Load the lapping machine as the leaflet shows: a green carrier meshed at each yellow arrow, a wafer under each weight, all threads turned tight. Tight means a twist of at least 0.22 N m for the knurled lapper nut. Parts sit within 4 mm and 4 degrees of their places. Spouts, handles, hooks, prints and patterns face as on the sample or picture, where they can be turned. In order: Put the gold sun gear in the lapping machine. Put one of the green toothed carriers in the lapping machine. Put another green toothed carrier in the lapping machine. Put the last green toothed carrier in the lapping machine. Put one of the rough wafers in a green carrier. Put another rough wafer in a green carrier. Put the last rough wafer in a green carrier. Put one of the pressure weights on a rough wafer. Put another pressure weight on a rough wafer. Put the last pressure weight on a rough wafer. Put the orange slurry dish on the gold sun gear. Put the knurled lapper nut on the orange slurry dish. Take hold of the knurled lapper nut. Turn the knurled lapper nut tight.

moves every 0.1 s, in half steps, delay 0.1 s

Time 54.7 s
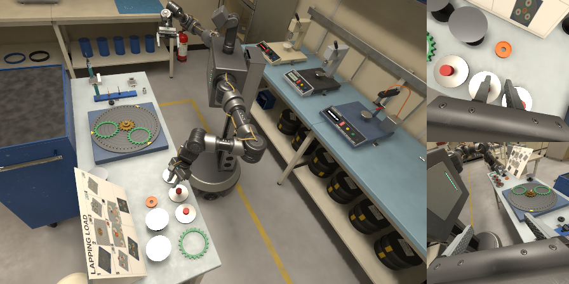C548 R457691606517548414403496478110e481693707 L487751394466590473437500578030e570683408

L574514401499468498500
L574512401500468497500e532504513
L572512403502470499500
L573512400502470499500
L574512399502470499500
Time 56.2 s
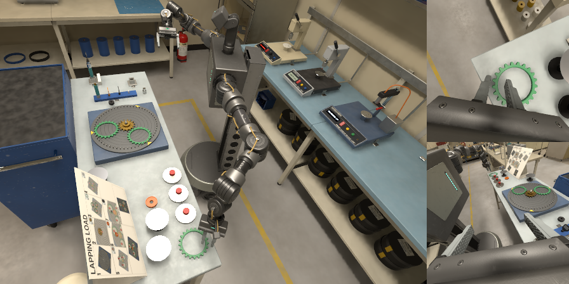C548 R457691606517548414403496478110e481693707 L531758332490591461403500525030e572682409

L500500500500500500500
hold
hold
L498510501
L498522501500502500500
L500538500500504500500
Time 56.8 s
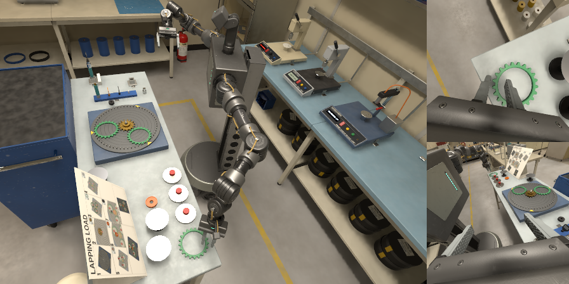C548 R457691606517548414403496478110e481693707 L531759332490591461403500525030e572682409

L500546500500504500500
L500548500
L500538500
L500524500
L500512500
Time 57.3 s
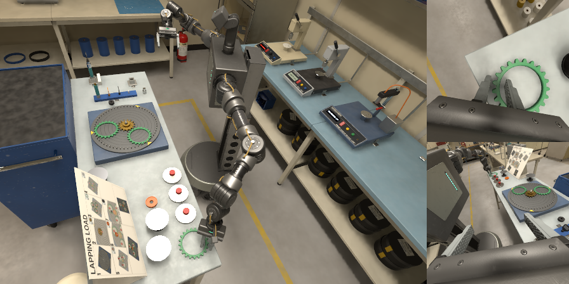C548 R457691606517548414403496478110e481693707 L531769332489591461404500527030e570685408

hold
hold
hold
L501498502498500501469
hold
hold
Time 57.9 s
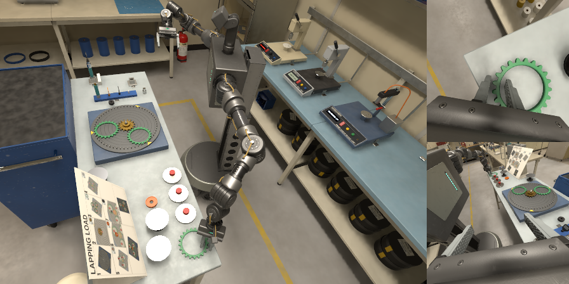C548 R457691606517548414403496478110e481693707 L531770332489591460404500527028e570685408

L500500500
hold
hold
L500490500e504504502
L498470501e510500502
L492448509501504502500
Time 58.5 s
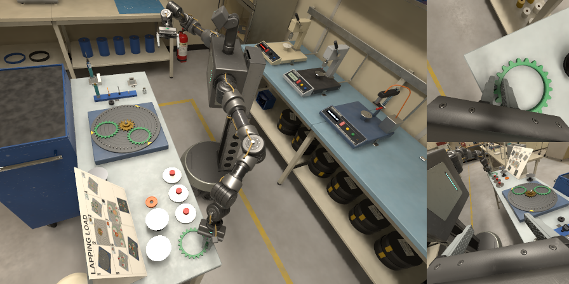C548 R457691606517548414403496478110e481693707 L531770332489591460404500527015e571685408

L481430527500508500500
L463428552502514499500
L444436576500520500500
L428454592500524500500e523494509
L423470601500528500500e515500506
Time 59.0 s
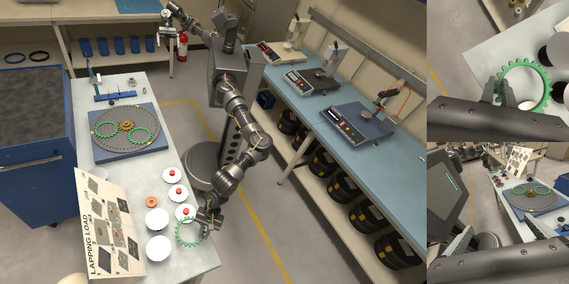C548 R457691606517548414403496478110e481693707 L524755341486591462407500536015e576681410

L418482605503530500500e504504502
L420488607503530500500
L418492608501530502500e482486494
L419496609500530500500
L418500611503532500500
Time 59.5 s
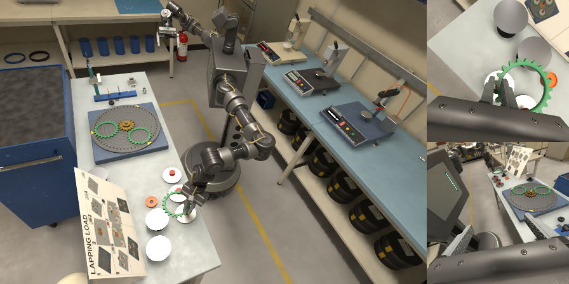C548 R457691606517548414403496478110e481693707 L505749366477591466418501557015e577681411

L416500612503534500500
L418502608503534500500
L419502609500534500500
L421500608500534500500
L421496611501534502500
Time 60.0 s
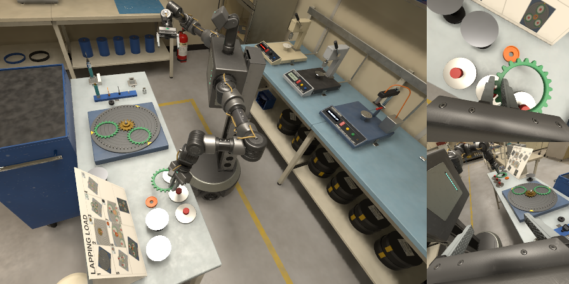C548 R457691606517548414403496478110e481693707 L485749393469591474437501578015e566680407

L419494609503534500500
L419494609502536499500
L423492607500538500500
L427488603500540500500
Re498500501 L429484599500542500500e410506505
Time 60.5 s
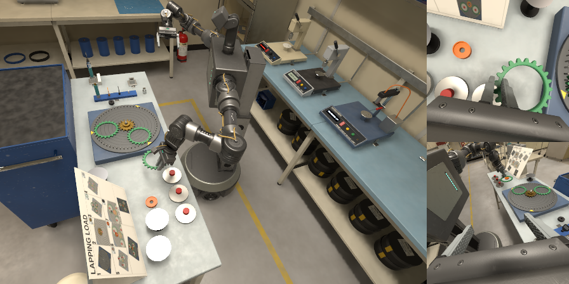C548 R457691606517548414403496478110e481693707 L465748420462591485463501593015e544684405

L434484595500542500500
L435482591501544502500
Re500502500 L440482590503544500500e422492516
L440480587502546499500e425476519
L441480586500544500500e426468521
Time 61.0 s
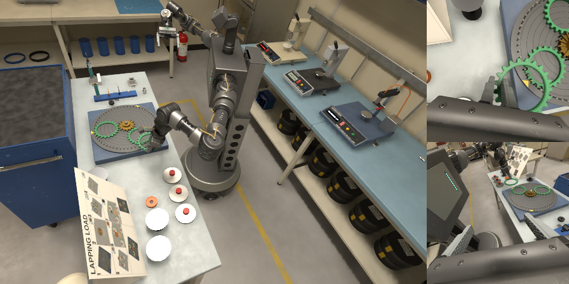C548 R457691606517548414403496478110e481693707 L448744444460591500500500600015e522684407

L441480586500544500500e427464525
L443482587501544502500
L440482587500544500500
L437484590500544500500
L435488594500544500500
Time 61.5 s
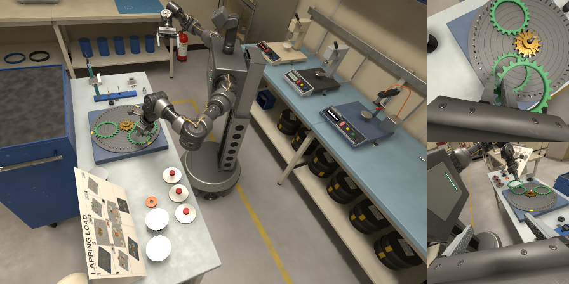C548 R457691606517548414403496478110e481693707 L434740466463592515537500593015e503677414

L433492598501544502500
L432494602501544502500
L428500604501542502500e410492576
L426510604500538500500e412492582
L426520604500534500500
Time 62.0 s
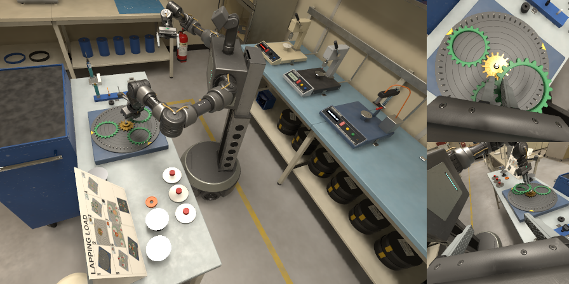C548 R457691606517548414403496478110e481693707 L417738490471592528569500572015e480676429

L432534596500530500500
L443548579501524502500
L461552553501514502500
L481550527501506502500
L494538505500502500500
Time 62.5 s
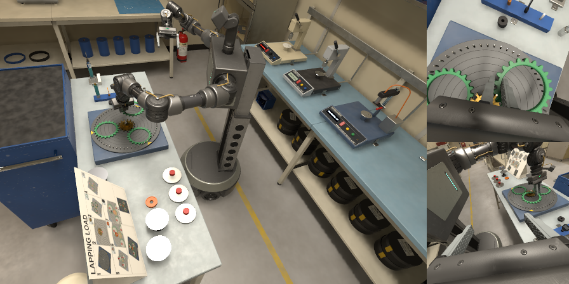C548 R456691606517548414403496478110e481693707 L401747512478592534584500553015e463679449

L502524499
L500508497500500500500
hold
L500500500
hold
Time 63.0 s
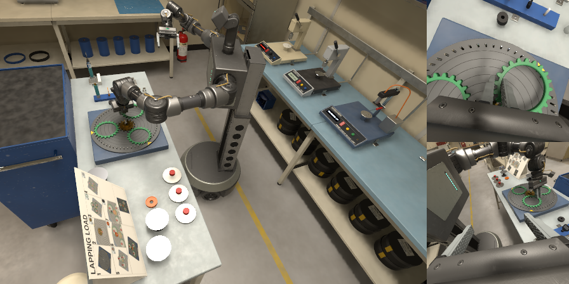C548 R457691606517548414403496478110e481693707 L400753513479592534585500553015e462682451

hold
L502508499
L500516497500502500500
L500524497
L502522499
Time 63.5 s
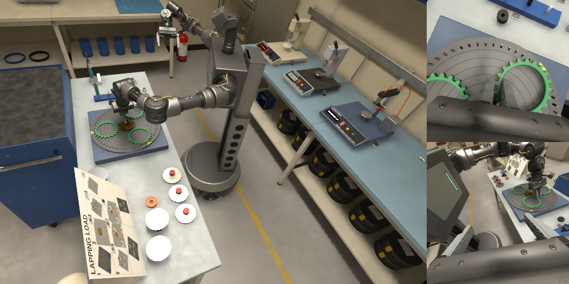C548 R457691606517548414403496478110e481693707 L400755512479592534585500552015e462683451

L501516502
L500508500
L500504500
hold
hold
L502504499500500500513
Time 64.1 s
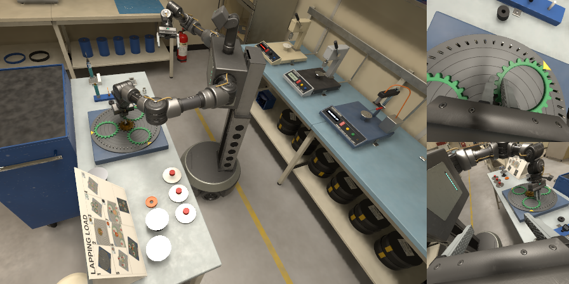C548 R457691606517548414403496478110e481693707 L400758513479591534585500552015e462685451

hold
hold
hold
L500498500
L500490500
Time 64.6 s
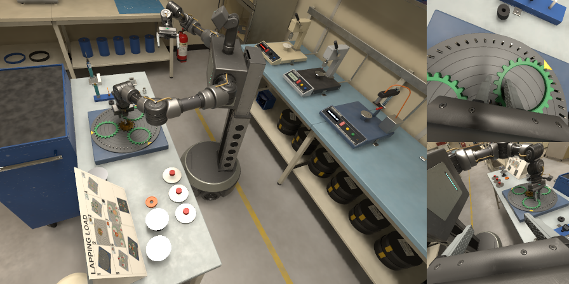C548 R457691606517548414403496478110e481693707 L400758512479591534585500552028e462685451

L500480500
L500474500
L501474502
L500480500
L500490500
